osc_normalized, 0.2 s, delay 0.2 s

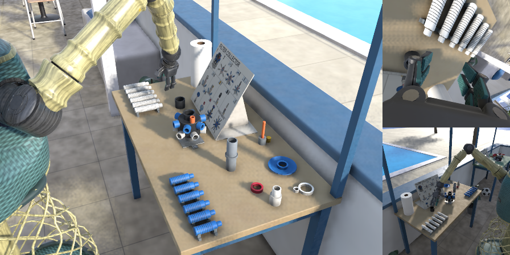R 852 -125 943, 30 40 -86, 36 79 49, 70. Base. Camera -445 -1096 1775, 69 44 -57, 53 -85 -2

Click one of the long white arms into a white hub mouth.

[-0.046, -0.265, -0.080, -0.127, 0.137, -0.083, -0.25, 0.000, 0.000, 0.000]
